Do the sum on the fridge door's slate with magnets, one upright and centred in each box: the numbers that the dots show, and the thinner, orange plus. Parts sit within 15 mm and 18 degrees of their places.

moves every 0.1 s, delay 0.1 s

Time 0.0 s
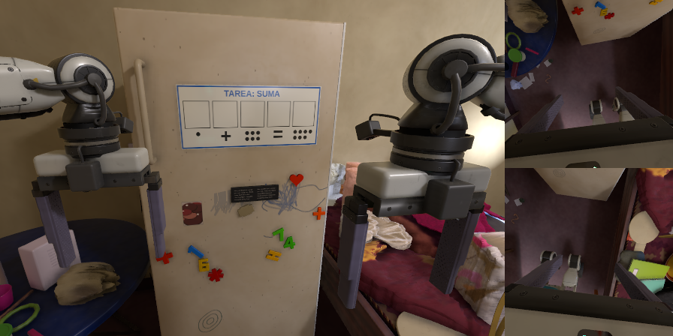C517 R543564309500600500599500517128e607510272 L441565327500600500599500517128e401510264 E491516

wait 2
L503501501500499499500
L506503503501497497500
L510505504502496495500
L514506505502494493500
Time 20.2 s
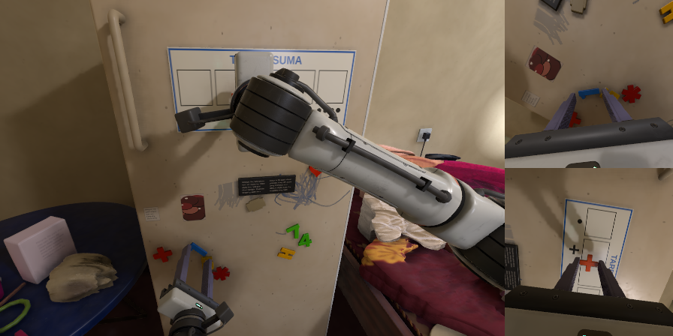C522 R489511370486500599500400500045e567546299 L459615368486500599566575509063e404585279 E498522

R490491515501499500500
R497497510
R500500506
hold
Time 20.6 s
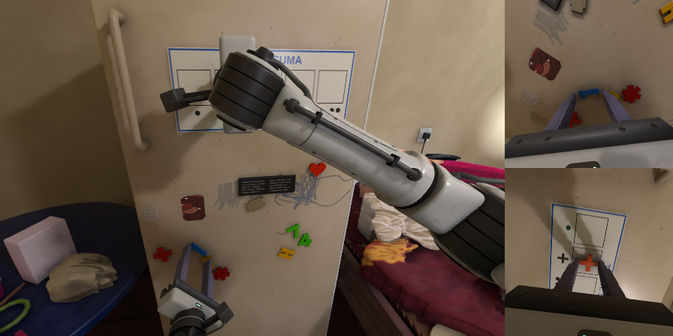C522 R485507375486500599500400500045e561542299 L459615368486500599566575509063e403585279 E498522

hold
hold
R500500500500500500510
hold
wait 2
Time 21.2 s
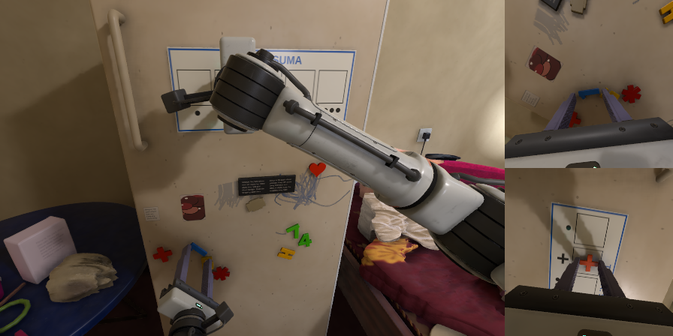C522 R485507376485500599500400500045e561543299 L459615368486500599566575509063e403585279 E498522

hold
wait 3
R501500502499500500500
R501500503
R500500502
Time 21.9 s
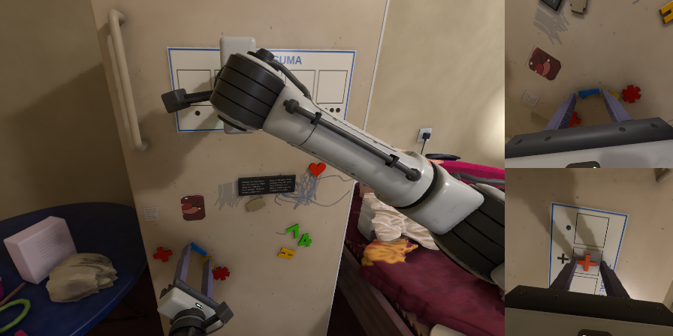C522 R485507376485500599500400500055e561542299 L459615368486500599566575509063e403585279 E498522

R499501502499500500500
R500501502
R500500502
R500501502
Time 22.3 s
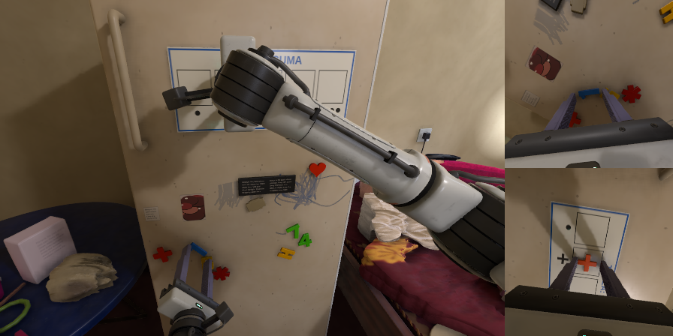C522 R485507377485501599500400501055e560542299 L459615368486500599566575509063e403585279 E498522

hold
R500503502
R500505502
hold
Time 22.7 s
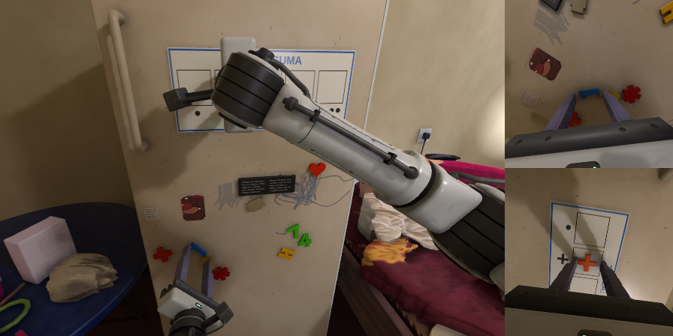C522 R485508377485501599500400501056e560543300 L459615368486500599566575509063e403585279 E498522

hold
R500503501
hold
hold
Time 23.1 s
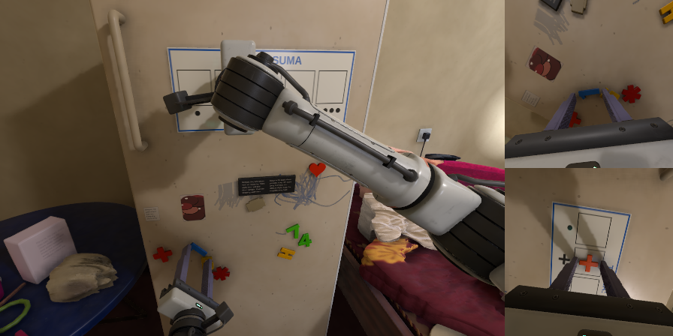C522 R485508377485501599500400501056e560543299 L459615368486500599566575509063e403585279 E498522

hold
R502502492e506496499 L493498500
R506505482e511499499 L485496499
R517519479500500502500e522516499 L479494500500500499500
R527540483499500505485 L478494501
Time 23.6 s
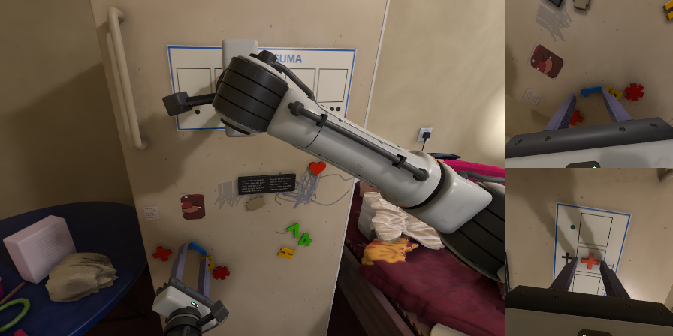C522 R486509373485501599500400501055e563542299 L456614368486500599566575509063e400583278 E498522

R532554492499500506500 L484496504
R530558498499500506500 L491498507
R527560501499500507500 L495499508
R525562503499501507500e531540481 L498500507
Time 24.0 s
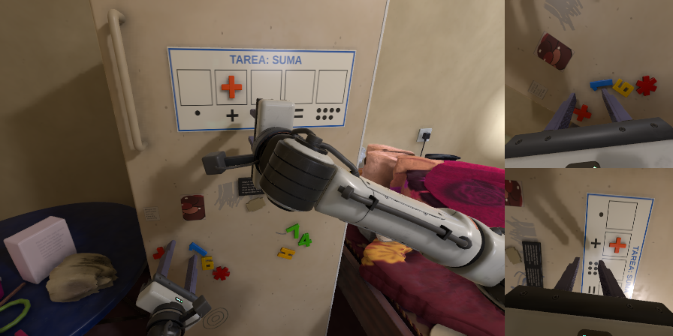C522 R499531369485501599508400502040e578559296 L449612369486500599566574509063e395581276 E498522

R523562503499501506500e528535479 L500500505
R522562503499500506500e525533477 L501499504
R521562504499500506500 L502498502
R520562504499500506500 L504497501
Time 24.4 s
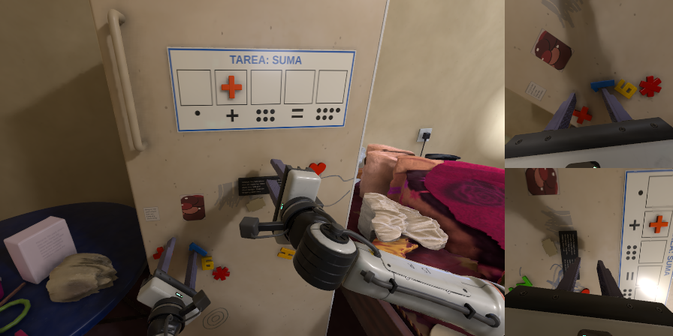C522 R509558370485501599518402503040e591576287 L448612372486500599566574509063e396581277 E498522

R518563504499500506500 L504496501
R517564505499500506500e510524477 L505494501
R516564505499500506500e506522479 L506495501
R515564505499500506500e500522481 L506495501
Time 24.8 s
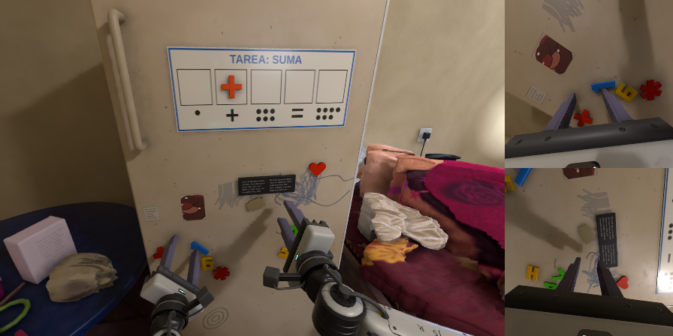C522 R518586372485500599528404505040e597589276 L450610372486500599566574509063e396580277 E498522

R512564506499500506500e495522484 L505495501
R508563507499500506500e489522488 L505496500
R503557510499500506500e483520493 L502499496
R499546512499500505500e479515499 L501501492
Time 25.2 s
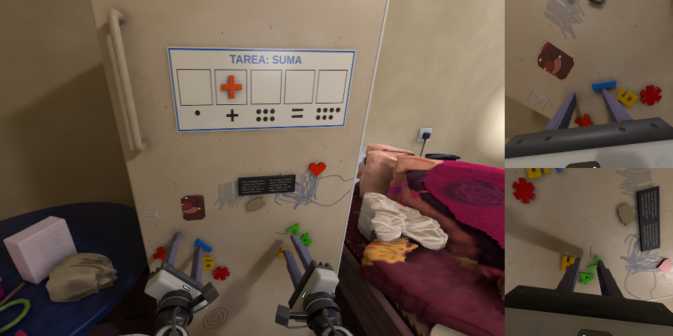C522 R523615375485500599536407506040e595599268 L452608373486500599566574509063e398580278 E498522

R498526512 L505503490
R498509511 L513505491
R499500507 L521507496e518507507
L523507502e523507509
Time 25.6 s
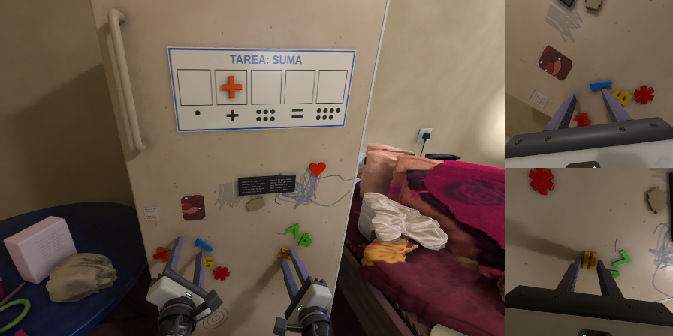C522 R522628380485500599540409506040e588603269 L456610369486500599566574509063e401582279 E498522

L517504506
L508503506
L502501505
L501500502500500500500
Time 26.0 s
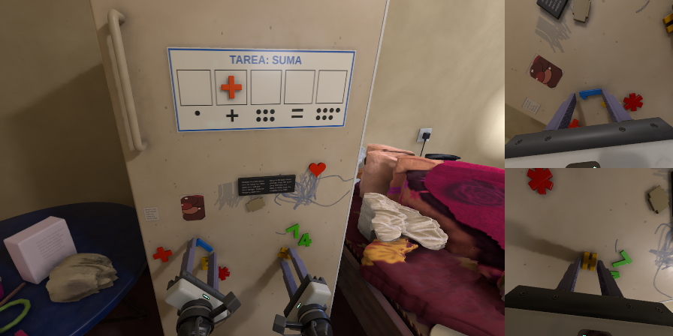C522 R522628380485500599540409507040e588603269 L462612371486500599566574510063e406584281 E498522

L500500501
hold
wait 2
L500500501
L501500503
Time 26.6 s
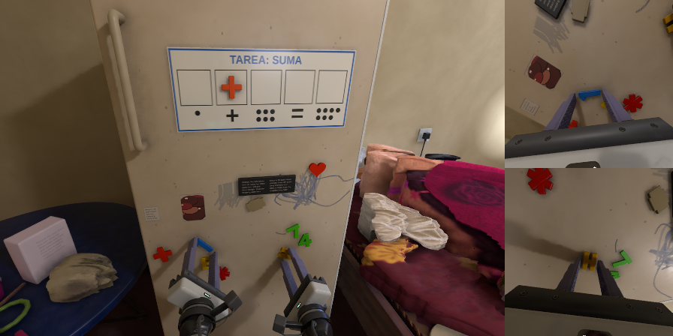C522 R522628380485500599540409507040e588603269 L463612371486500599566574510063e407584281 E498522

L501500505
L500500505
L500500505
L500500505
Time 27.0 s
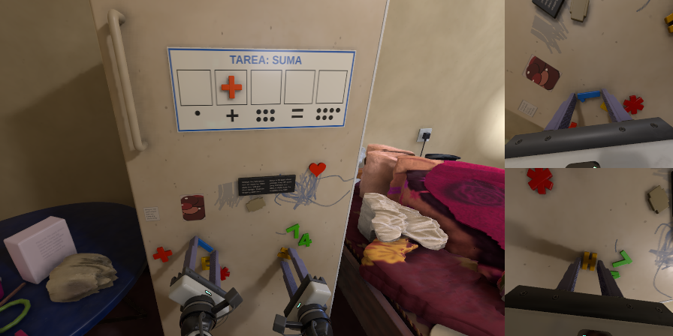C522 R522628380485500599540409507040e588603269 L463612373486500599566574510063e407584282 E498522

L499500505
L499500505
L500500500
hold
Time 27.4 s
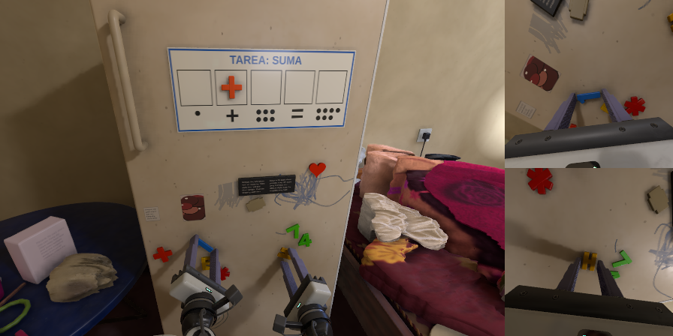C522 R522628380485500599540409506040e588603269 L463612375485500599566574510063e408584282 E498522

hold
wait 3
L500500499
L501499499499500501497
L501500499
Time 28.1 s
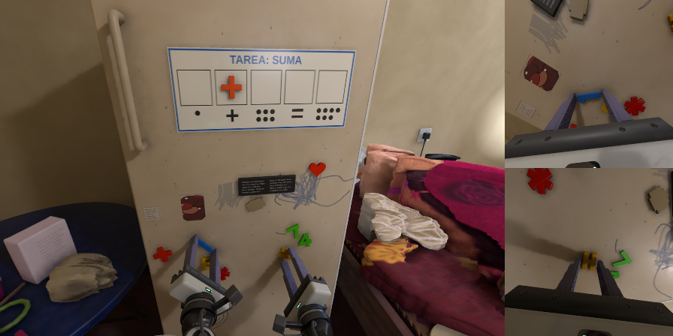C522 R522628380485500599540409507040e588603269 L463612374486500599566575510063e408584282 E498522

hold
hold
hold
L500500500500500500497
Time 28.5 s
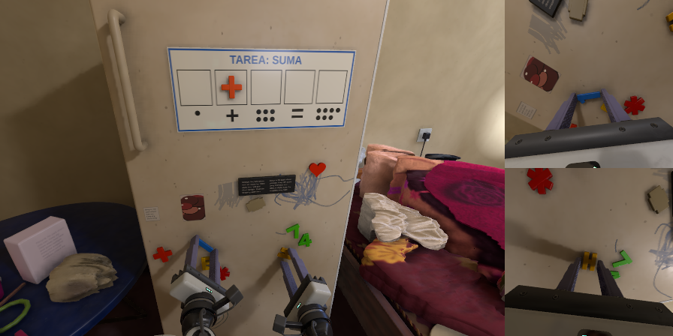C522 R522628380485500599540409507040e588603269 L463612374486501599566575509060e408584282 E498522

hold
L500500500500500500497
hold
hold
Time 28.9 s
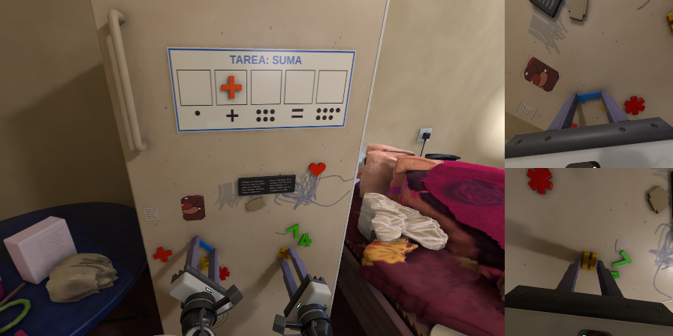C522 R522628380485500599540409507040e588603269 L463612374486501599566575509057e408584282 E498522

hold
L500500499500500500497
hold
hold
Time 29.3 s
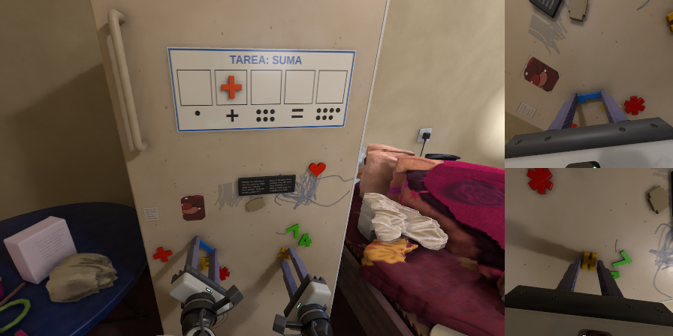C522 R522628380485500599540409507040e588603269 L463612374485500599565575509055e408584282 E498522

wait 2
L502500491
L503496481500500501500
L504477477499500505500
L505455478499500510500e490479506
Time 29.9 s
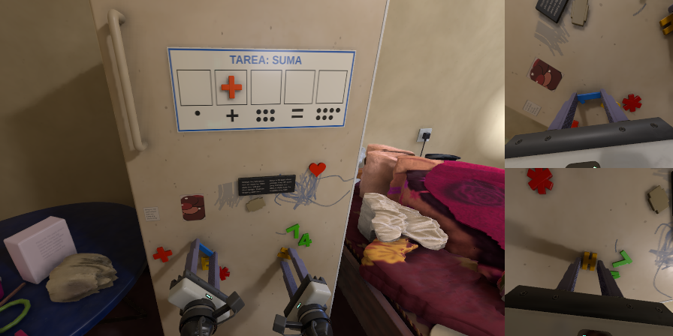C522 R522628380485500599540409507040e588603269 L464610369486501599564576509055e407584281 E498522

L505441484499499513500e493470511
L504437492498499514500e495467511
L504434497498500514500e495464510
L503434498499500513500e499461510
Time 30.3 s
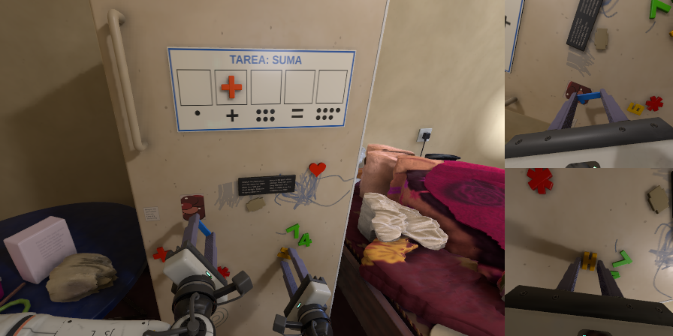C522 R522628380485500599540409506040e588603269 L466584363485501599548587506055e403573284 E498522

L503435499499500513500e499461508
L503434500498500513500e501461506
Re500500500 L503435501498499513500e503460505
L504435501499499513500e503460503
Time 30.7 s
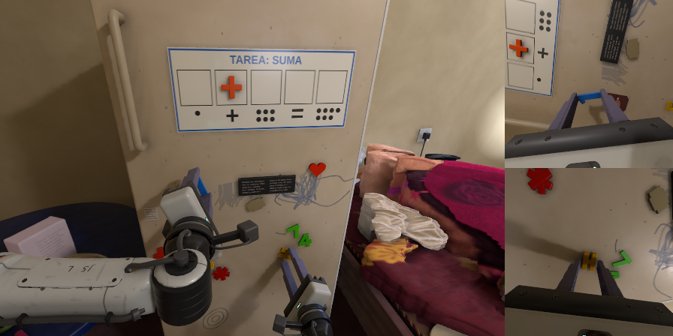C522 R522628380485500599540409506040e588603269 L467555362485501599530595504055e402556288 E498522

L503435502499500513500e505459500
L503435503499500513500e503458497
L502436506499500514500
L502439509498500513500
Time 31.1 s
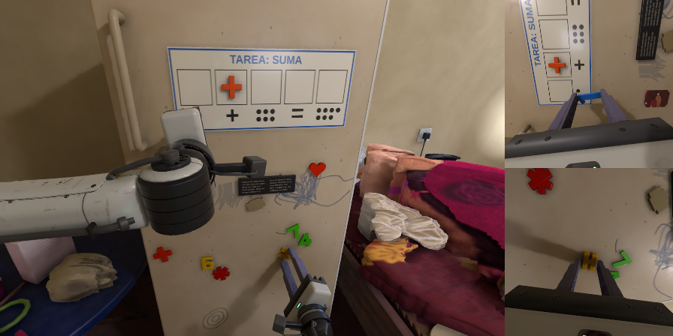C522 R522628380485500599540409507040e588603269 L469526364485500599510600502055e404537288 E498522

L500452516499500510500
L499468520500501507500
L498485518
L498495511500500501500
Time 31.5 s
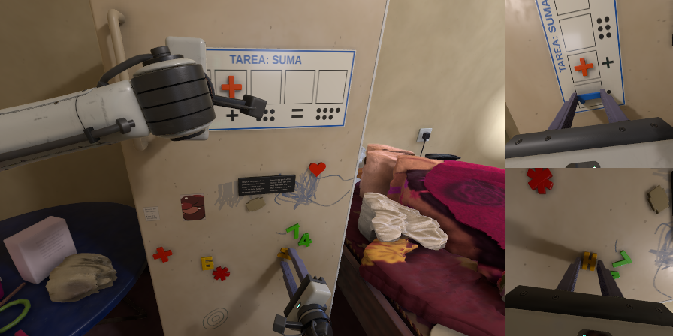C522 R522628380485500599540409507040e588603269 L468508371485500599496600499055e407526286 E498522

L499500505
L500501502
L500501501
hold
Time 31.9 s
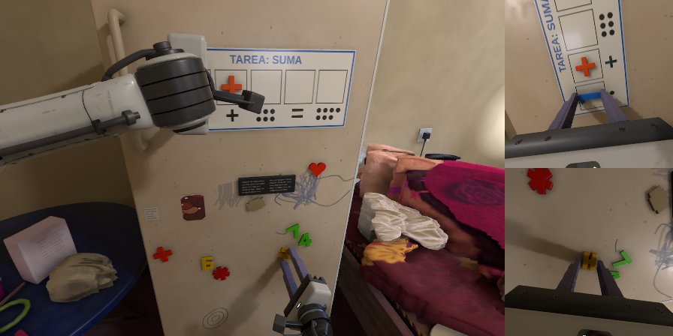C522 R522628380485500599540409507040e588603269 L468507373485500599495600499055e408525287 E498522

hold
L500500500500500500510
hold
hold
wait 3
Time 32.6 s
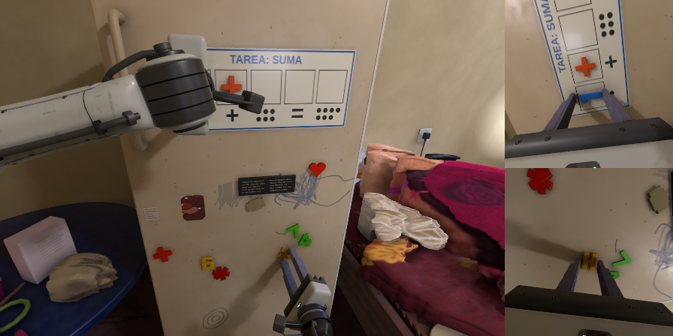C522 R522628380485500599540409507040e588603269 L468507373485500599495600499065e408525287 E498522

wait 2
L499500501500500497500
L499500502500500495500
L499501503
L500501502499500499500
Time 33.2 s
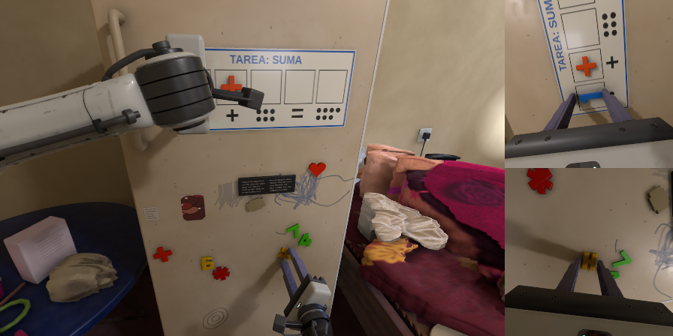C522 R522628380485500599540409507040e588603269 L468507374485501599500600499065e408526287 E498522

L499500502
L499500502
hold
L500501501
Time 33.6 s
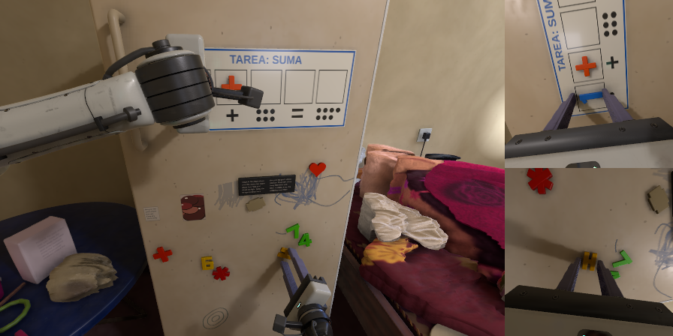C522 R522628380485500599540409507040e588603269 L468508374485502599500600498065e408526287 E498522

L500503501
L500504501
L500504501
L500503500
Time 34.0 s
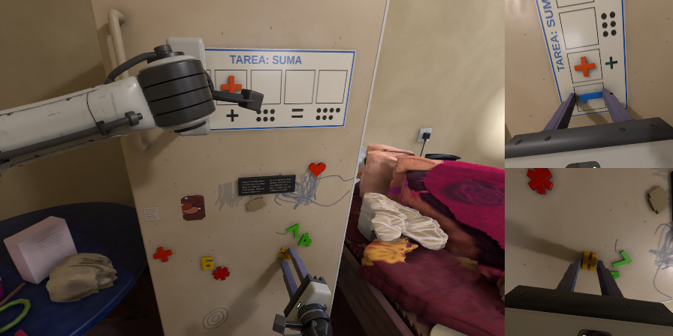C522 R522628380485500599540409507040e588603269 L468508375485501599500600499066e408527287 E498522

hold
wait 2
L500501500
L499502500
hold
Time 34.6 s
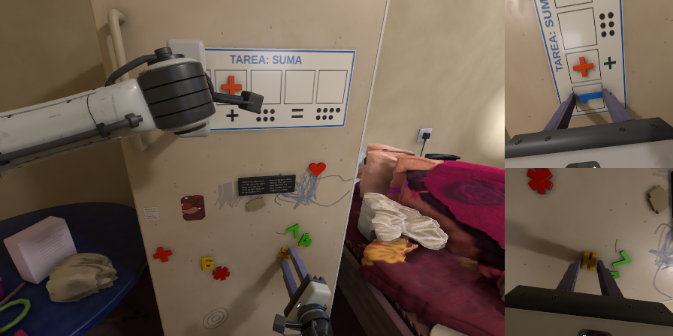C522 R522628380485500599540409507040e588603269 L468509374485502599500600498065e408527287 E498522

L500501500
hold
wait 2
L501498499
L501496498
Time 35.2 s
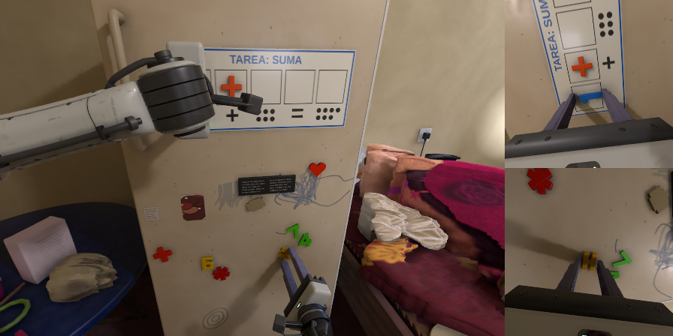C522 R522628380485500599540409507040e588603269 L468509374485502599500600498065e408527287 E498522

L501495497499500500500
L501496497e500493498
L500496496
L500497496
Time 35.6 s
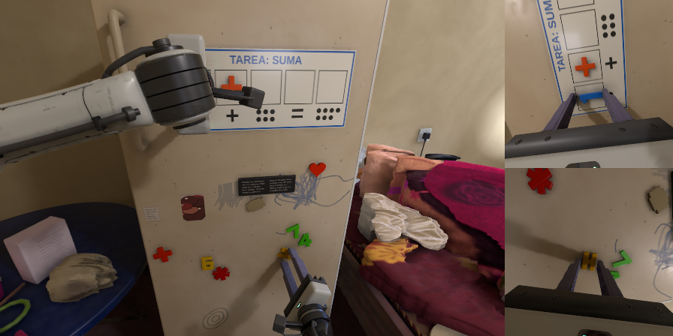C522 R522628380485500599540409506040e588603269 L468508373485503599500600497065e408526287 E498522

hold
hold
L499500505
L498500509
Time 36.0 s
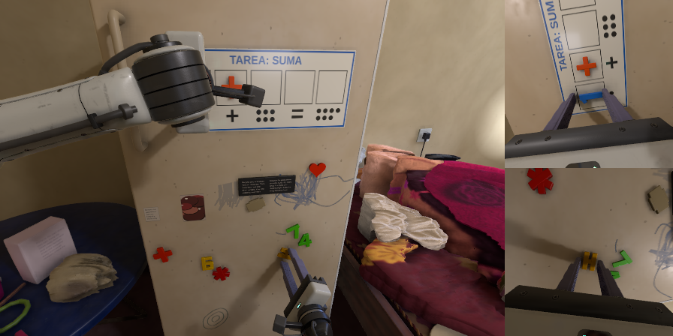C522 R522628380485500599540409507040e588603269 L468507373485503599500600497065e408525287 E498522

L499501506
L501501500
L501501499
hold
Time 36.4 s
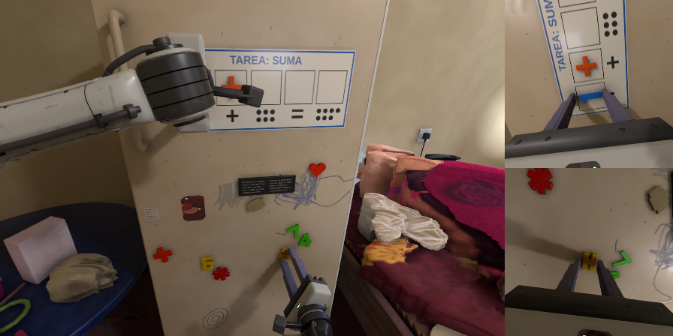C522 R522628380485500599540409507040e588603269 L468508374485503599500600497065e408525287 E498522

hold
L500500500501500500500
hold
L499501501
L499501502
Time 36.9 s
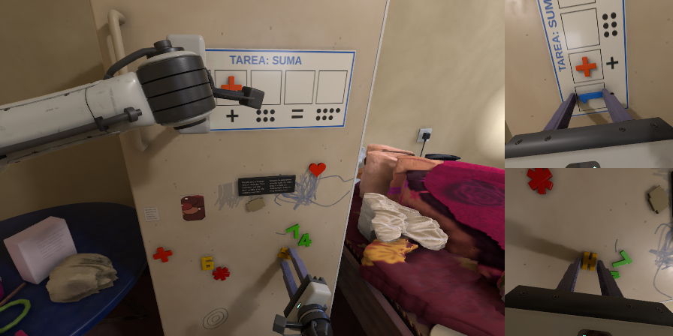C522 R522628380485500599540409507040e588603269 L468508374485502599500600498065e408526287 E498522

hold
L500502501
L500504500
hold
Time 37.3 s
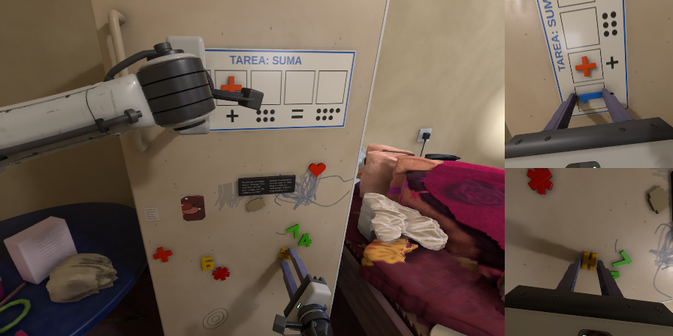C522 R522628380485500599540409507040e588603269 L468508375485501599500600499066e408526287 E498522

L500501500
L500501499
hold
hold
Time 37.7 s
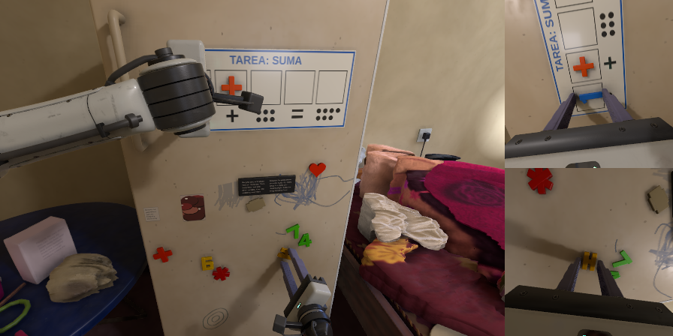C522 R522628380485500599540409507040e588603269 L468509374485502599500600498065e408526287 E498522

hold
L500501500
L500502501
hold
hold
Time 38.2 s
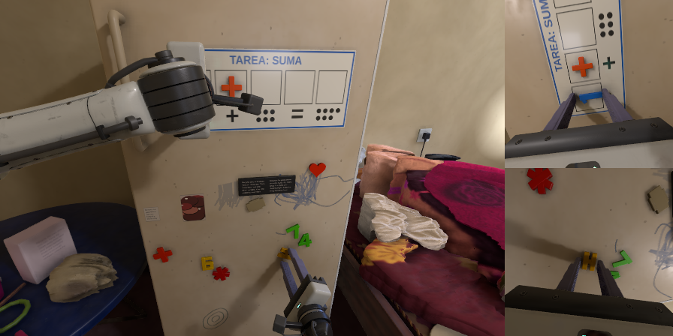C522 R522628380485500599540409507040e588603269 L468510374485502599500600498065e408527287 E498522

hold
L500499499
L501497498499500500500
L501496497
L501496497499500500500
L500496496
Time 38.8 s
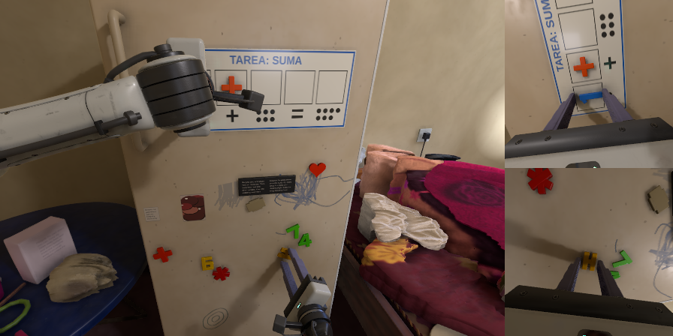C522 R522628380485500599540409507040e588603269 L468509373485503599500600497065e408526287 E498522

L500497496
hold
hold
L499500505
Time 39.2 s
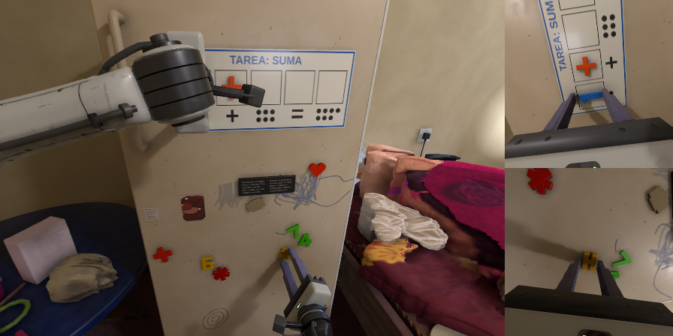C522 R522628380485500599540409507040e588603269 L468508372485503599500600497065e408525287 E498522

L499500509
hold
L500500500
L500501499
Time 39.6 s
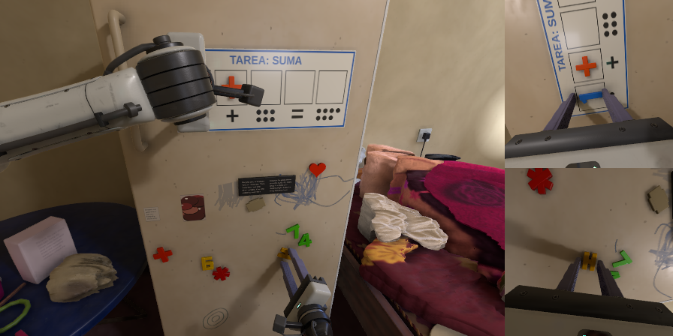C522 R522628380485500599540409507040e588603269 L468508374485503599500600497065e409526287 E498522

hold
L500500500501500500500
L500500500502500500500
L500501501
